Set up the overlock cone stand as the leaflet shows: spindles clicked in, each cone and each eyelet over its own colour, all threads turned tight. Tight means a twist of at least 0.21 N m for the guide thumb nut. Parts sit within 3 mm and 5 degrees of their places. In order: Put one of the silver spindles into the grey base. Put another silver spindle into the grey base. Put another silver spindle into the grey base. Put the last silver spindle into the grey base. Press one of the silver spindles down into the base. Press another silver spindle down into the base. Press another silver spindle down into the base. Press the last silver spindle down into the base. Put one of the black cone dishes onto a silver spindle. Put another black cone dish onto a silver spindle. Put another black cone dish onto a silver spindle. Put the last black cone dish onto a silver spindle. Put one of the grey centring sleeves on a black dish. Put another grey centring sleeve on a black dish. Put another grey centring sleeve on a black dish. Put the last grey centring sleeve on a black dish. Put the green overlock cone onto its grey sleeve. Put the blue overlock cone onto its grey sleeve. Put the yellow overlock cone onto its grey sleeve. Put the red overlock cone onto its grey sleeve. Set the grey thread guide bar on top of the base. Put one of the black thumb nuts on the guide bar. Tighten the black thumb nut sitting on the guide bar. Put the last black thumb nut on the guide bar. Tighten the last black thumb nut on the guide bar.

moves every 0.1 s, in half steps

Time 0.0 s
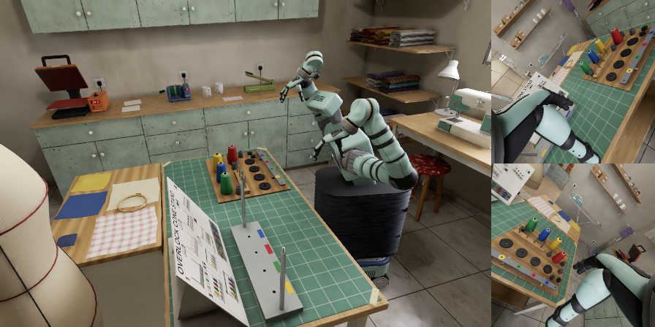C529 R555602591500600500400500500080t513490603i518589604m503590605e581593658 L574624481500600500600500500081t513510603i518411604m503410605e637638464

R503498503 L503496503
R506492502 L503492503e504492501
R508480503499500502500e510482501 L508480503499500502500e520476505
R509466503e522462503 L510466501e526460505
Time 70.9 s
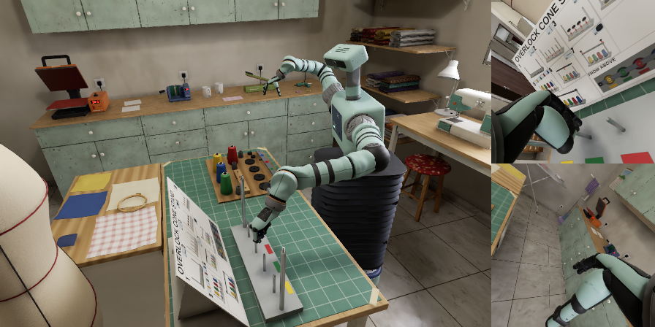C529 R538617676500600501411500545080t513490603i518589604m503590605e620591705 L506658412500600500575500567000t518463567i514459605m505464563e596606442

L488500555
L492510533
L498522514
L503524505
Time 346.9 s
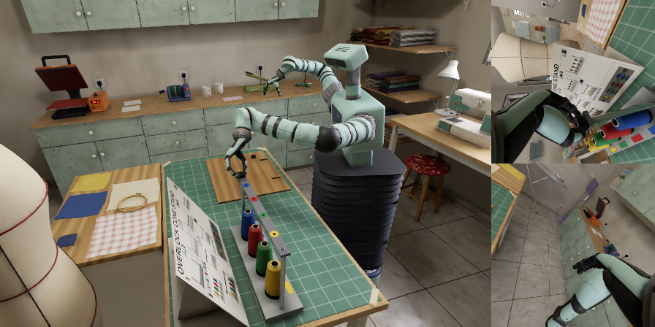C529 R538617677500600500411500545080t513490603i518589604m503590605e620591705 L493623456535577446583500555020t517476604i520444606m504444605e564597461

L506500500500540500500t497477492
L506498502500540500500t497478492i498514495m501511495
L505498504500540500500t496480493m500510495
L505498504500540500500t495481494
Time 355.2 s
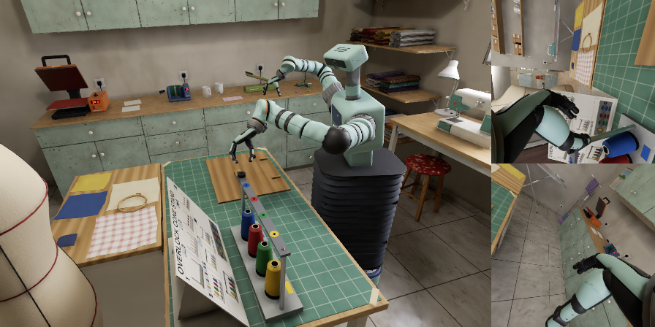C529 R538617677500600501411500545080t513490603i518589604m503590605e620591705 L495622478506582442600500510038t513486605i520436606m505436606e569596457

L513528602514496502500
L514530600516494501500
L512532600516494501500
L512532600516496501500
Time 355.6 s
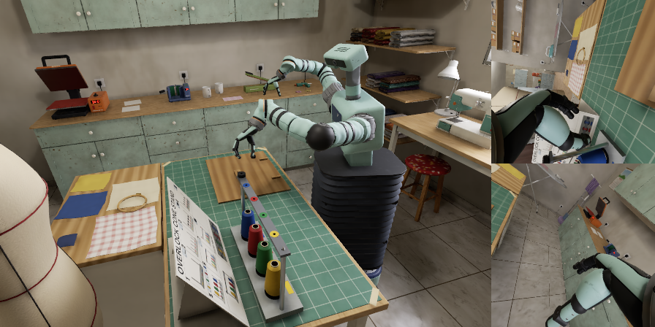C529 R538617677500600501411500545080t513490603i518589604m503590605e620591705 L497631504507588453599500514038t513486605i520436606m505436606e559596466

L512532600518496501500
L512532598518494503500
L512534598518494503500
L512534598518494503500
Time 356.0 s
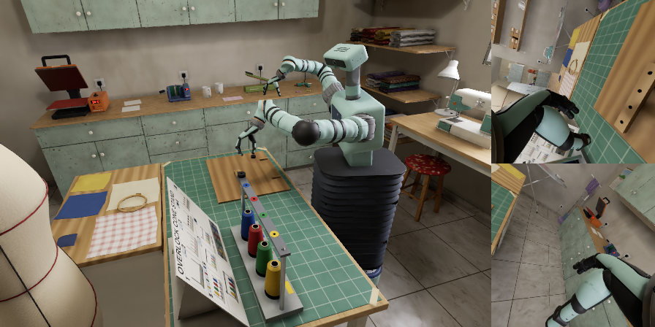C529 R538617677500600500411500545080t513490603i518589604m503590605e620591705 L498639527506593465598500518038t513486605i520436606m505436606e550597478

L512534598516494503500e463522566
L510534597516496503500e467526567
L511536595518496503500
L513534596518496503500
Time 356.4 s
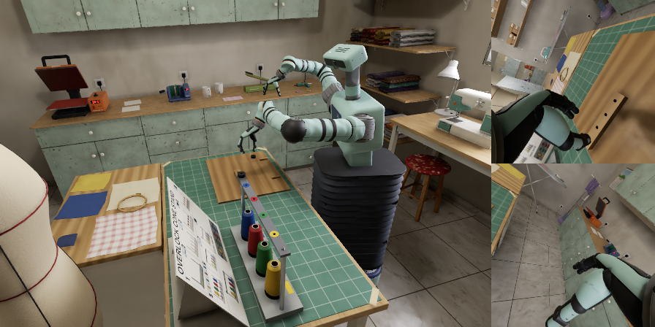C529 R537617677500600500411500545080t513490603i518589604m503590605e620591705 L499647549505597476597500523038t513486605i520436606m505436606e542601493

L515536596517494505500
L513536596515494505500
L511538595515496505500e489538578
L511540595515496505500e493544577
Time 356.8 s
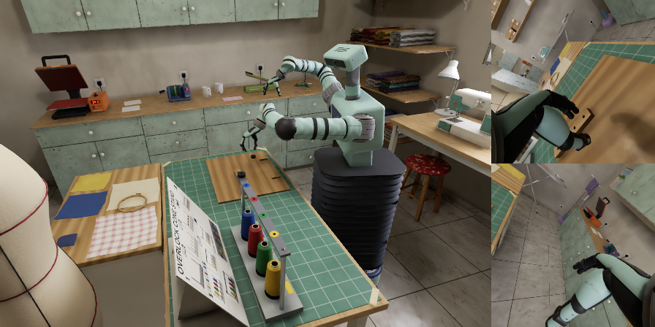C529 R538617677500600500411500545080t513490603i518589604m503590605e620591705 L501656572503599487596500527038t513486605i520436606m505436606e538606510

L513542594513496504500
L512544591513498504500
L510544591513498504500
L511544574510498503500
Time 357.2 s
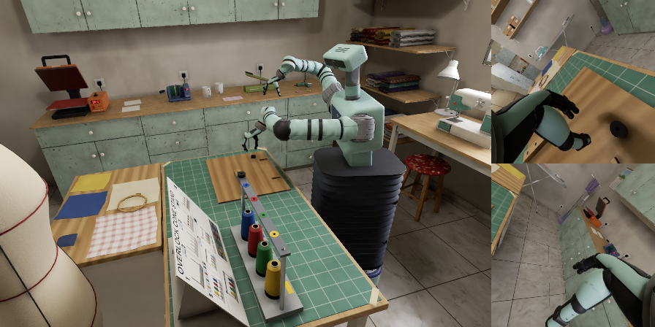C529 R538617677500600500411500545080t513490603i518589604m503590605e620591705 L503667593501600497595500530038t513486605i520436606m505435606e539615528

L508536548508498502500
L503522524
L502508507
hold
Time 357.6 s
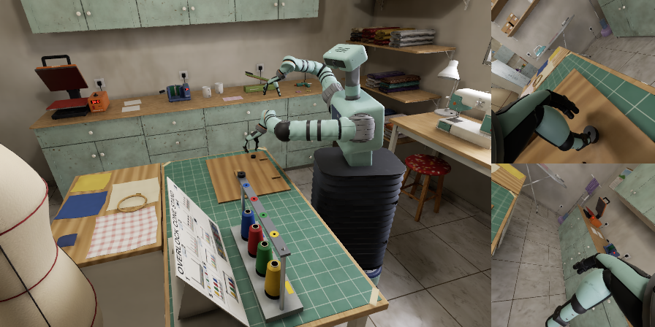C529 R538617677500600500411500545080t513490603i518589604m503590605e620591705 L503673601500600499595500531038t513486605i520436606m505436606e541619535

hold
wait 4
L501496496
hold
L501496496
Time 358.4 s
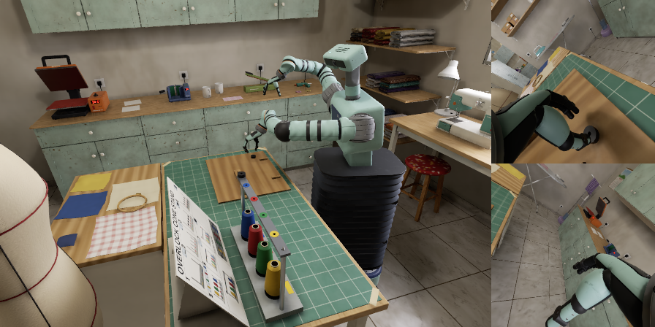C529 R538617677500600500411500545080t513490603i518589604m503590605e620591705 L503672601500600500595500531038t513486605i520436606m505436606e541619534

hold
hold
L507510496
L512524495500502500500
L512530495
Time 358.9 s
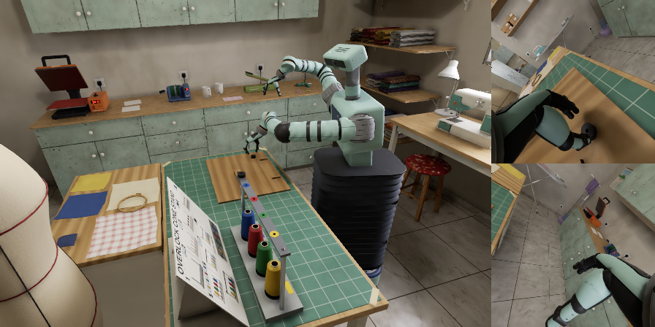C529 R538617677500600500411500545080t513490603i518589604m503590605e620591705 L504675600500600500595500530038t513486605i520436606m505436606e541621534

L509532497500502500500
L507524498
L505516497
hold
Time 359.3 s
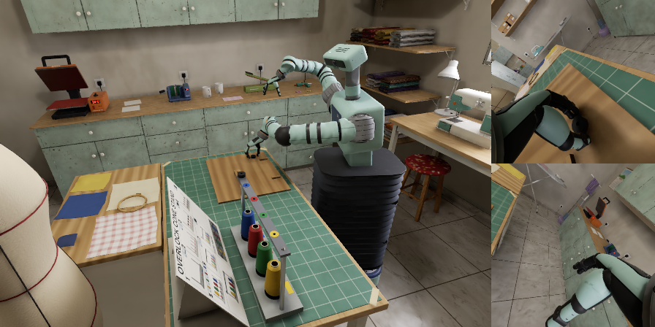C529 R538617677500600500411500545080t513490603i518589604m503590605e620591705 L505682600500600500596500529038t513486605i520436606m505436606e541624534

hold
Lt500497500i500504500m500504500
Lt500494500i500506500m500506500
Li500506500
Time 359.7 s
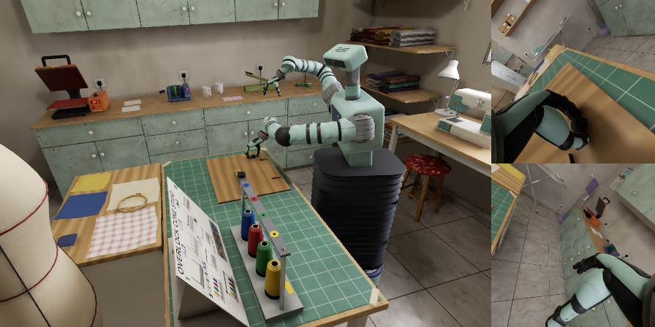C529 R538617677500600500411500545080t513490603i518589604m503590605e620591705 L505682600500600500596500529032t513484605i520439606m505439606e541625534

Lt499495500i500506500m500506500
Lt499496500i500505500m500505500
Lt500496500
Lt500497499m500501499
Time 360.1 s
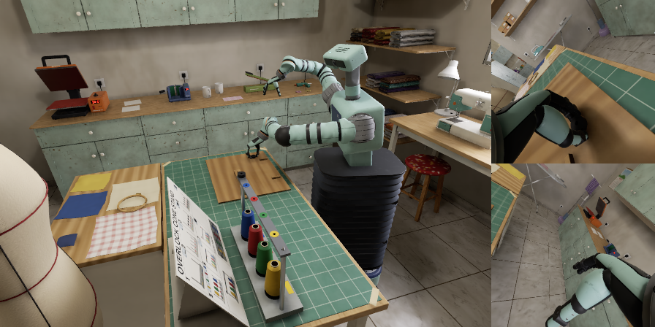C529 R538617677500600500411500545080t513490603i518589604m503590605e620591705 L505682600500600500596500529023t512480605i520444606m505444606e541624534

Lt501493498i499504498m500503498
Lt501489497i499506498m500505498
hold
Lt501489498i499506499
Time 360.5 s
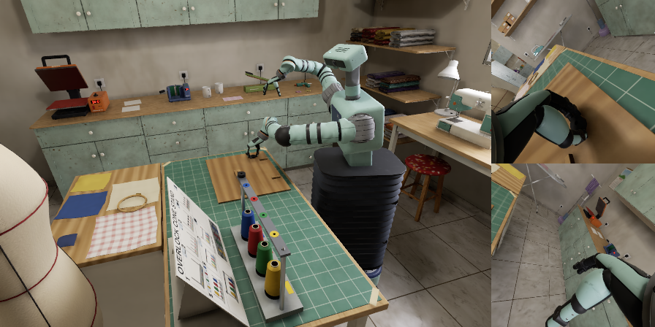C529 R538617677500600500411500545080t513490603i518589604m503590605e620591705 L505682600500600500596500529021t513479604i520445605m506445605e541624534

hold
hold
Lm499505498
hold
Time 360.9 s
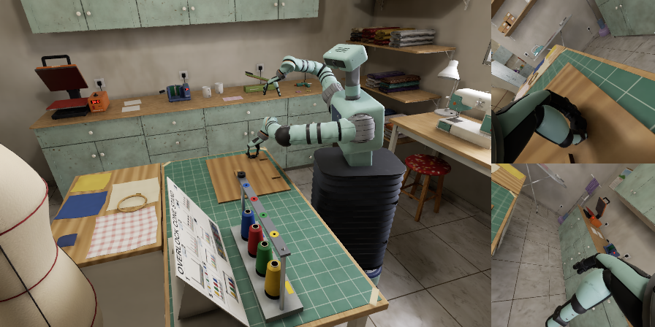C529 R538617677500600500411500545080t513490603i518589604m503590605e620591705 L505682600500600500596500529021t513478605i520445606m505445605e541624534

Lt501493499i499504499m500504499
L501482498t501493498m500503499
L501466498
L503448497
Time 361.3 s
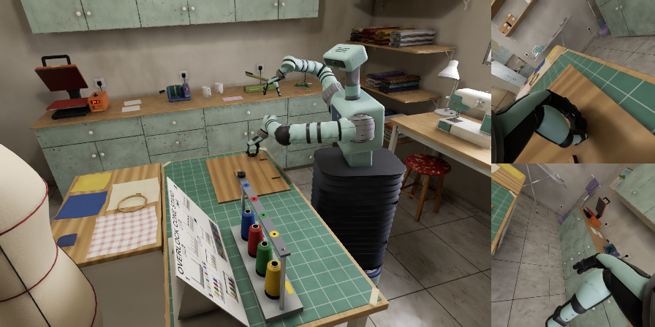C529 R538617677500600500411500545080t513490603i518589604m503590605e620591705 L505678600500600500596500529021t513479604i520445606m505445605e541623534

L505436497
L502444499
L502460499
L502478499
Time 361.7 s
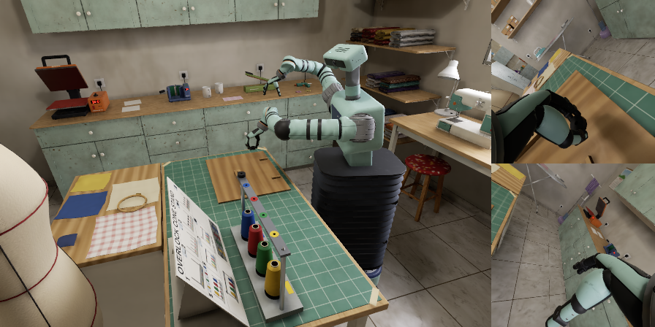C529 R538617677500600500411500545080t513490603i518589604m503590605e620591705 L505668600500600500596500529021t513479604i520445606m505445605e540616533

hold
hold
hold
B499506502
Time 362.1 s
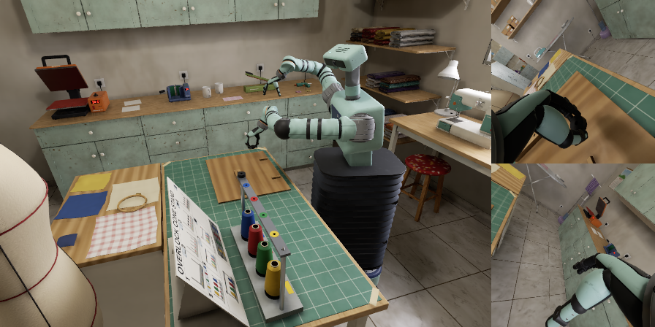C529 R538617677500600500411500545080t513490603i518589604m503590605e620591705 L505667600500600500596500529021t513479604i520445606m505445605e540616533

B497515505
B495525509
B494534513
B492543516
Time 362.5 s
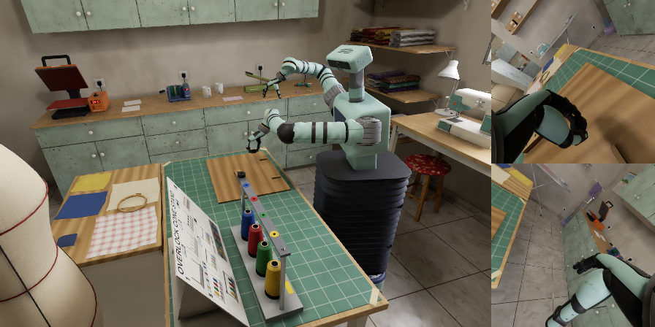C529 R537617665500600500410500543080t513490603i518589604m503590605e618591694 L506667587500600499595500532021t513479604i520445606m505445605e542615519

B490550518
B489556520
B488561522
B487564523
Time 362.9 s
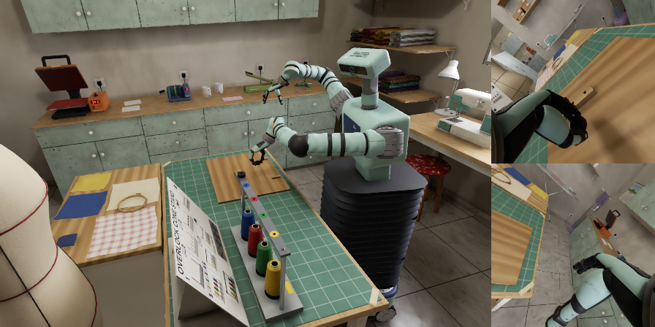C529 R535617629500600500407500536080t513490603i518589604m503590605e615591669 L511667550500600499592500538021t513479604i520445606m505445605e550615490

B487564523
B487563523
B487562523
B488558521
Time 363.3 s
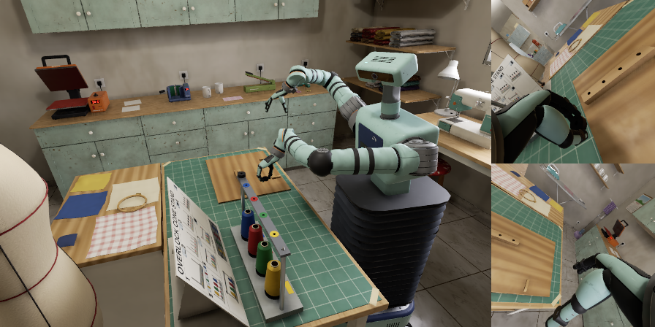C529 R537617594500600501405500530080t513490603i518589604m503590605e614591639 L518667513500600500589500545021t513479604i520445606m505445605e562616456

B490553519
B491546517
B492537514
B494528510
